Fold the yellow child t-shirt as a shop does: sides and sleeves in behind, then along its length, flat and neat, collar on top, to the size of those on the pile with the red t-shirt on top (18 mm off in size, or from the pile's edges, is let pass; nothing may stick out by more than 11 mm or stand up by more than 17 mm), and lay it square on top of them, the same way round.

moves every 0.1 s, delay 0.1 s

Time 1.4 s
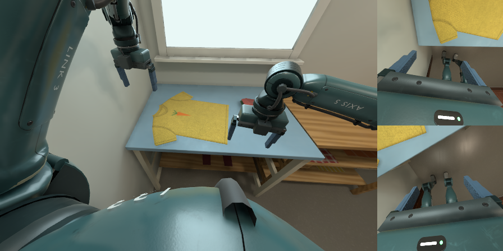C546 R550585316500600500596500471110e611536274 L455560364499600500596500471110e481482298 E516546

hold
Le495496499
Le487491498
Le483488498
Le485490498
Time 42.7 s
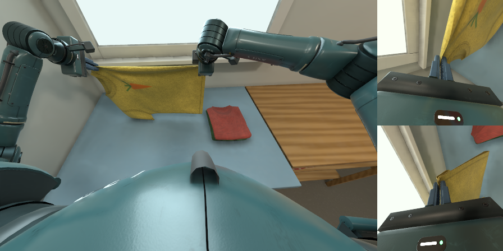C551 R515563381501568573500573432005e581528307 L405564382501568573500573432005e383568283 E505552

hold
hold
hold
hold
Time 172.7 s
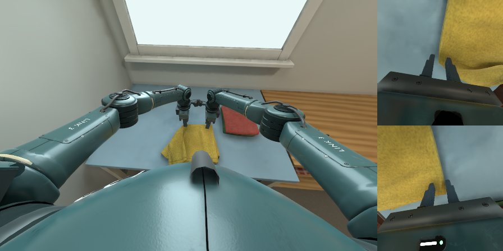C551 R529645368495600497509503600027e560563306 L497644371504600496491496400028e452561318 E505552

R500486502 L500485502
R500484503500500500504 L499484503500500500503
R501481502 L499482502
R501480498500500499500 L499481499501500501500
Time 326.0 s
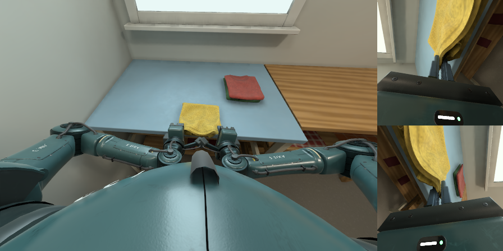C551 R532603331506544590509410543006e603571283 L493603336511544589500589455007e413577304 E505552

R500488505490499501500 L500488505490500501500
R500490504492499500500e502486507 L500491504492501501500
R501493503494500500500 L500493503494501500500
R501496502
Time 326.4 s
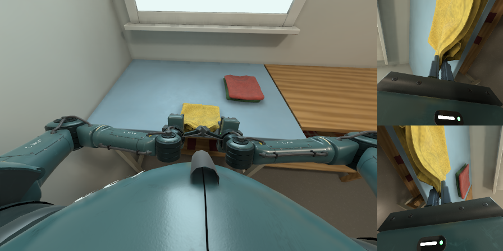C551 R533598333505555583509417555006e604566285 L493599337511556582499583444007e413573306 E505552

hold
R500500500499500500500
hold
hold
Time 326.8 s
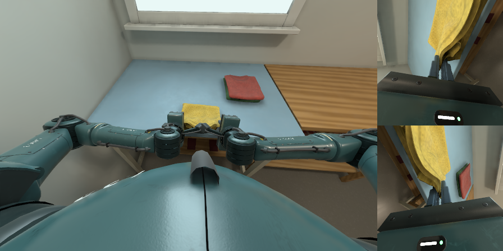C551 R533598333505557582510418557006e605564286 L493598338511557581499582443007e412572306 E505552

hold
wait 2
R500497502498500500500 L500497502497500500500
R501494504496500501500 L500494504495500501500
R501492507494499501500 L500492506494500501500
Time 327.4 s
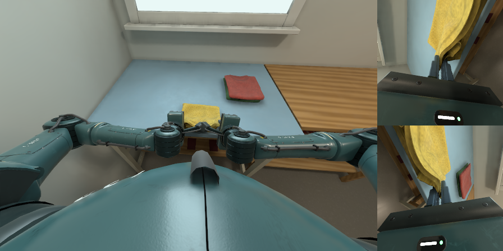C551 R533597334505559581510419558006e605564286 L493597338511559580499581441007e412572307 E505552

R502492507492499500500 L500491507493500501500
R502489508491500500500 L500489508491501501500
R502487508491500501500 L500487508490501501500
R502486508490499501500 L500485507489500501500
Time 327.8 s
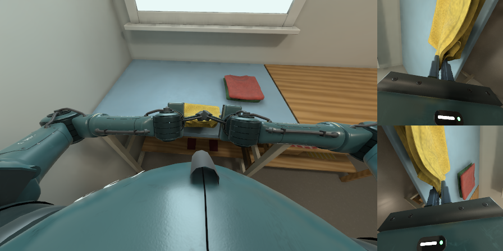C551 R533593337504568574511427567006e605560288 L493593341510568573497573432007e413569309 E505552

R503485507488499501500 L501484506488500501500
R502483505487499501500 L501483505487501501500
R501481504487499501500 L500482504487501501500e505484509
R501479501487499501500 L500479501486500501500e506482510
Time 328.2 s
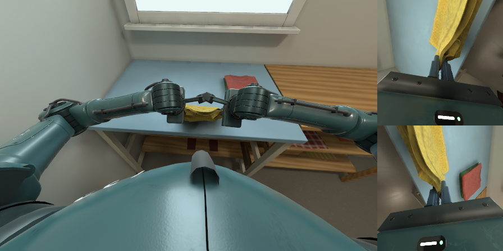C551 R534587340502579561511439579006e606553290 L493586344510580560495560420007e415564312 E505552

R501477498486499501500 L500477499486500501500e506477511
R501474496486499501500 L501474497486501501500e504468512
R501471496486499501500 L501471496486501501500e503461512
R503471496486499501500 L502471495486501501500e505462510
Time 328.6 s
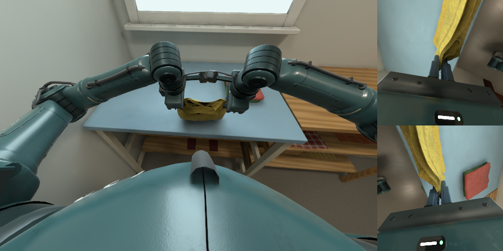C551 R535576339499590545511456589006e605547293 L493576343509590543493543410007e417554316 E505552

R504474495486499501500 L502474495486501501500e505468507
R504480494486499501500e498481503 L503480494486501501500e507472506
R505488492488500501500e503479500 L504488492488500501500e504476503
R508493485490500500500e509480494 L507493485490500501500e504480503
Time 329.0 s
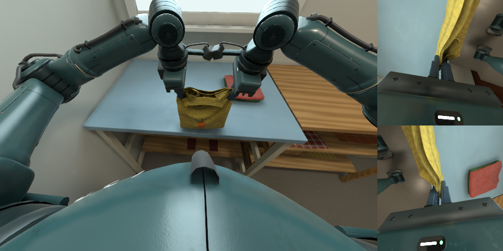C551 R536567337497596528510472595006e603539295 L494567341507596526492527404007e419540320 E505552

R510495478491500500500e506488495 L509495478491500501500e505481502
R510497472492499501500e514491489 L510497471492501500500e505480501
R511498470492499501500e515493487 L510497470492501500500e504476500
R510499471493500501500e515491486 L510499471493500500500e505480500
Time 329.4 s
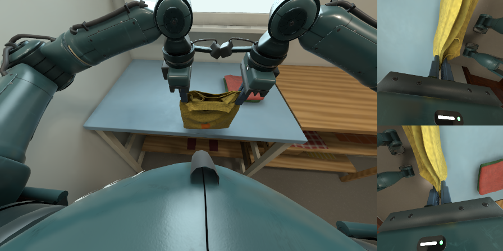C551 R539565329496599515510485598006e607534292 L497565333506599514491514401007e421532320 E505552

R509500474494500500500e513491487 L509500474494500501500e507488501
R509500477495500500500e513492487 L508500477495500501500
R508501480496500500500 L508501480496500500500
R507503482497500500500 L508502482497500500500
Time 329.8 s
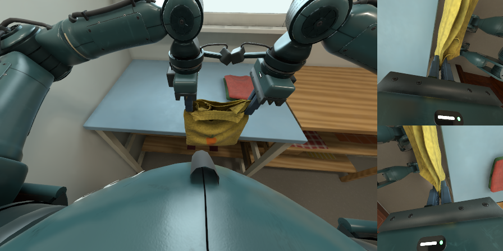C551 R544565317495600506510494599006e612530287 L501565321505600505491505401007e424526321 E505552

R506503484497500500500 L507503484497500500500
R506503485497500500500 L506503486497500500500
R506502487497500500500 L505503488
R505502489 L504502489498501500500
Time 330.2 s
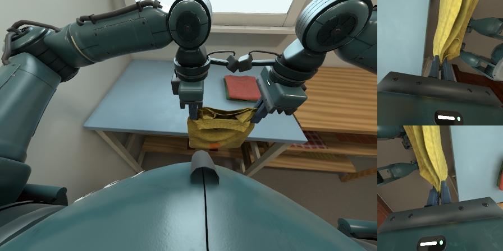C551 R546566310495600503510498599006e616531283 L504566314505600501491501400007e427526322 E505552

R504502491498499500500 L503502491
L502501495499500500500
hold
L500500500
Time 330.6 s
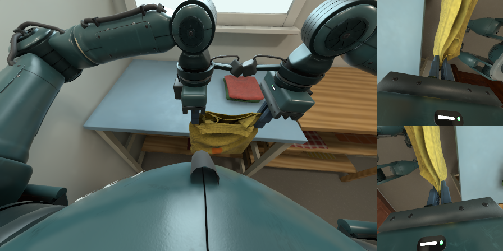C551 R547566307495600500510500600006e617531281 L505566311505600499490500400007e429527322 E505552

R500500500
hold
hold
hold
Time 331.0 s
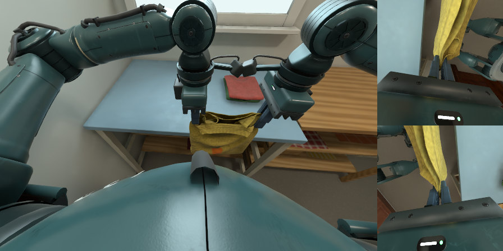C551 R547566307495600500509500600006e617531281 L505566311505600499490500400007e429527322 E505552

hold
hold
hold
hold
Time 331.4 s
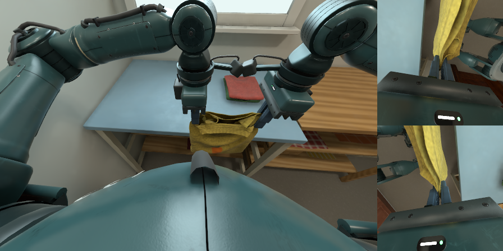C551 R547566307495600500510500600006e617531281 L505566311505600499490500400007e429527322 E505552

R498503501 L499502499499499500500
R497506502499498500500 L497504499499498500500
R495510503499497500500 L495507498498497500500
R494512503498496500500 L494509497498496500500
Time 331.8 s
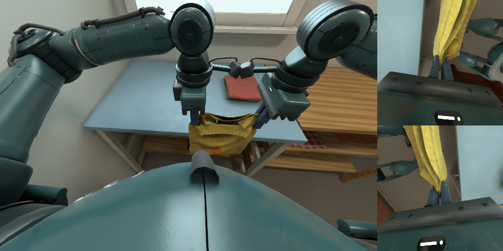C551 R547568308495600500508501600006e617532281 L504567311505600498492499400007e428527322 E505552

R494513503498496500500 L493509497497496500500
R494512504498496500500 L493508498497496500500
R495510503498496501500 L494507498498496500500
R496508502499497501500 L496506498499497500500
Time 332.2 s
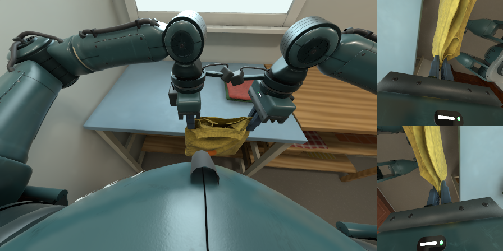C551 R544573309495600497502503600006e615534284 L501571310505600495498495400007e425530321 E505552

R498504501
hold
R500500500
L500500500
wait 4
B502497499
B503491498
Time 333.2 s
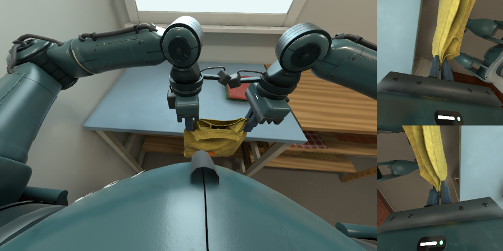C551 R543575310494600496500504600006e614536285 L501572310505600495500495400007e424531321 E505552

B505484496
B507478494
B509472493
B510468492
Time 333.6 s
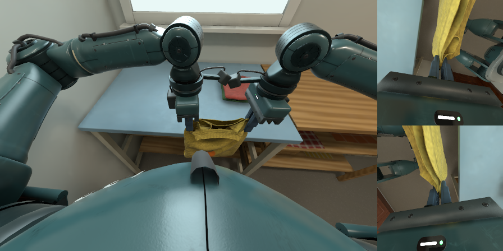C551 R543575310494600496500504600006e614536285 L501572310505600495500495400007e424531321 E505552

B511465491
B512464490
B512464490
B511465491
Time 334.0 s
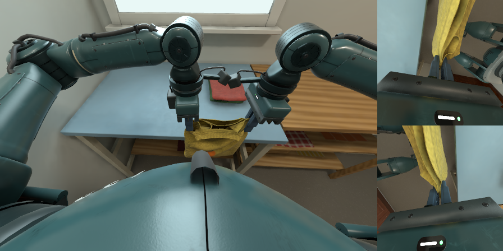C551 R543575310494600496500504600006e617536285 L501572310505600495500495400007e426531322 E505552

B510466491
B510469492
B508475493
B507480495
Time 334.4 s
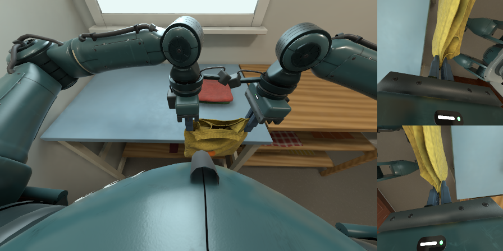C551 R543575310494600496500504600006e616536285 L500572310505600495500495400007e425531322 E505552

B504486496
B502493498
R499500500 B504498499
B515501500
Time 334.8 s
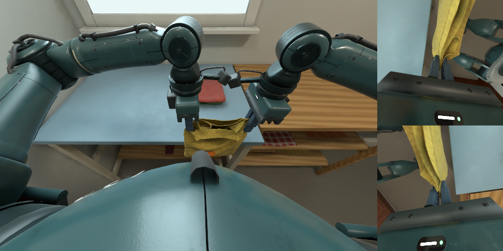C551 R543575310494600496500504600006e614536284 L500572310505600495500495400007e424531321 E505552

R500501501499500499500 B529501500
B543500500
R500501502 B553499500
B561499499
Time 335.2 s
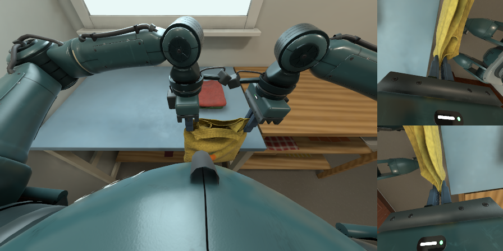C551 R543575310495600496500504600006e614536285 L501572310505600495500495400007e424531321 E505552

B564500499
B563500499
B557500500
B548500500
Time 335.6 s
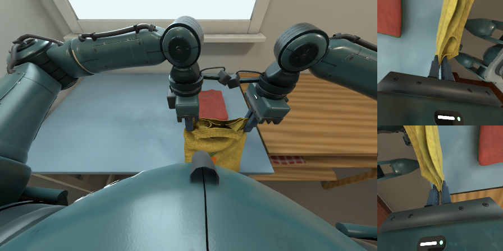C551 R543575310495600496500505600006e614536288 L500572310505600495500495400007e424531324 E505552

B537500500
B523500499
B509500499
hold
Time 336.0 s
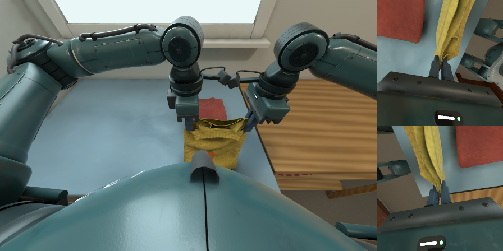C552 R543575309495600495500505600006e614536284 L501573309505600494500494400007e424531321 E505552

hold
hold
hold
hold
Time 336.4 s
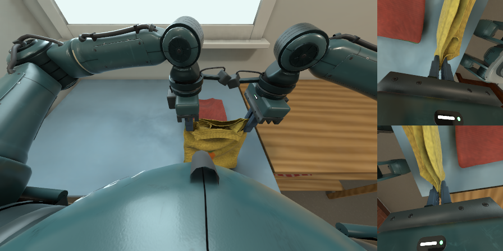C551 R543575310495600496500504600006e614536285 L501572310505600495500495400007e424531321 E505552

hold
hold
hold
hold
hold
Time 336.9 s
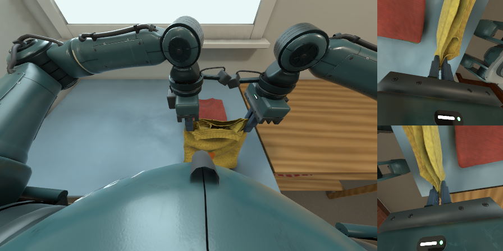C551 R543575310495600496500504600006e614536285 L501572310505600495500495400007e424531321 E505552

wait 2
R500500502 L500500503
R499500505 L499500505
R499500508 L499500507
R499500509 L499500509
R499499509499500500500 L500500510
